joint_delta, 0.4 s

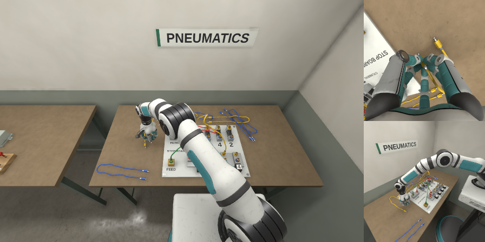R joints -36 69 61 4 57 25, 581 400 73, -12 -2 -99, 98 15 -12, 9, tips 0 -18 144, 11 -5 145, 7 8 145, -4 8 143, -12 -5 146. Torso joints 842. Base. Camera 20 190 933, 64 0 -77, 0 -100 0

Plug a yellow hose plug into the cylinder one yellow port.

R500500499500500500491t500511494i480508486m487484487r510485489l522508484 B500500500
